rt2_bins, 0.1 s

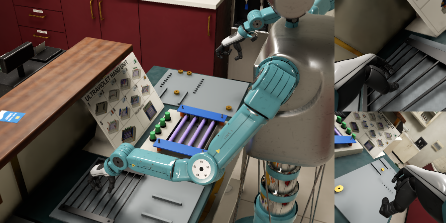R 345 -440 203, 0 0 -100, 98 17 0, 34, tips 15 13 110, 15 81 111, 6 43 74. L 573 359 29, 0 0 -100, -100 1 0, 26, tips 15 -27 124, 24 -69 125, 6 -69 125. Base. Camera -57 1240 1070, 33 -76 -56, -92 -38 -2

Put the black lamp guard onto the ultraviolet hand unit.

0 128 128 128 128 128 128 164 128 128 128 128 128 128 128 128 128 128 128 136 128 128 128 224 128 128 128 128 128 128 128 128 128 128 128 128
